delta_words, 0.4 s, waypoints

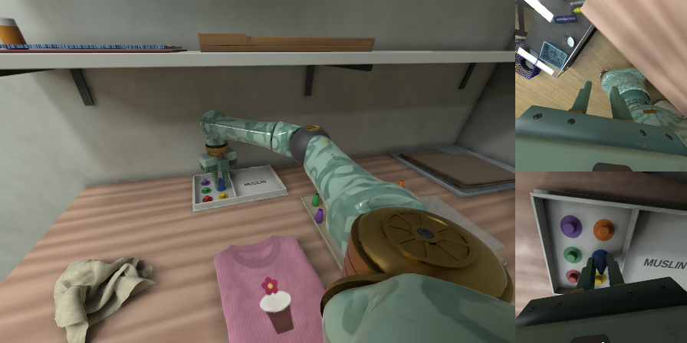R -126 400 575, 0 100 -1, 82 0 57, 21. L -331 291 -130, 0 100 0, 77 0 64, 34. Base. Head -60 31. Camera 425, 0 52 86, 100 0 0

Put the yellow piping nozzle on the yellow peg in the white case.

R near 1 open 15 L right 0 B500500500
